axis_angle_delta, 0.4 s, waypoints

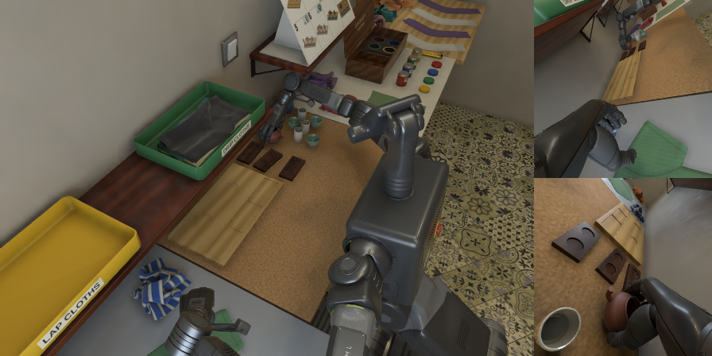R 602 -387 30, 17 -2 -99, 13 99 0, 69, tips 16 8 125, 21 92 126, 4 93 125, -12 89 122, -28 88 109. L 349 392 124, 6 -8 -99, -56 82 -10, 46, tips 15 -16 124, 21 -77 125, 4 -78 125, -13 -78 122, -28 -80 109. Base. Camera 13 690 1047, 35 -60 -72, -87 -49 0

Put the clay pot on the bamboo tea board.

right position: -0.5 0.2 1.2; gripper: 5.5; thumb: 0.0 1.6 -0.1; index: 0.0 -0.8 0.1; middle: 0.1 -0.6 0.0; ring: 0.0 -0.2 0.0; little: 0.0 0.0 0.0
left position: -0.1 0.0 0.0; rotation: -0.03 0.03 1.00 0.5; gripper: 4.6; thumb: 0.0 0.0 0.0; index: 0.0 0.0 0.0; middle: 0.0 0.0 0.0; ring: 0.0 0.0 0.0; little: 0.0 0.0 0.0
base: 0.0 0.0 0.0
